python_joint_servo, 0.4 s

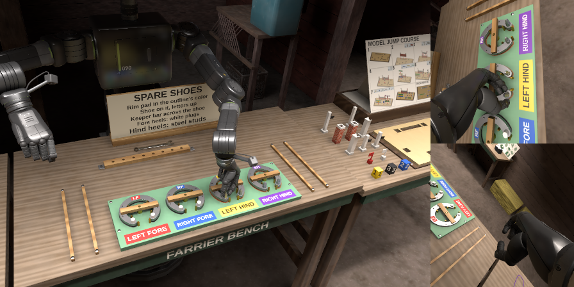R joints 90 66 -72 92 87 -71 6, 524 -357 301, 0 1 -100, 94 35 0, 10, tips 17 29 106, 17 65 108, 7 43 74, -10 40 66, -22 39 59. L joints 67 14 -62 51 52 -105 154, 578 167 57, 21 -32 -93, 52 -77 38, 18, tips 15 -30 125, 24 -63 125, 6 -63 125, -10 -40 66, -21 -39 59. Torso joints 379. Base. Camera 1366 -294 920, -72 37 -59, 41 91 7
right.servo_j([1.565, 1.152, -1.257, 1.603, 1.519, -1.232, 0.102])
right.gripper.move(0.010)
right.move_thumb(0.017, 0.029, 0.106)
right.move_index(0.017, 0.065, 0.108)
right.move_middle(0.007, 0.043, 0.074)
right.move_ring(-0.010, 0.040, 0.066)
right.move_little(-0.022, 0.039, 0.059)
left.servo_j([1.161, 0.237, -1.077, 0.890, 0.912, -1.834, 2.688])
left.gripper.move(0.018)
left.move_thumb(0.015, -0.030, 0.125)
left.move_index(0.024, -0.063, 0.125)
left.move_middle(0.006, -0.063, 0.125)
left.move_ring(-0.010, -0.040, 0.066)
left.move_little(-0.021, -0.039, 0.059)
torso.move(0.379)
base.move(0.000, 0.000, 0.000)

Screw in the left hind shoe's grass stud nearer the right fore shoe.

right.servo_j([1.566, 1.152, -1.257, 1.603, 1.519, -1.233, 0.103])
right.move_ring(-0.010, 0.041, 0.066)
right.move_little(-0.021, 0.039, 0.059)
left.servo_j([1.153, 0.204, -1.023, 0.831, 0.908, -1.854, 2.887])
left.move_thumb(0.014, -0.030, 0.125)
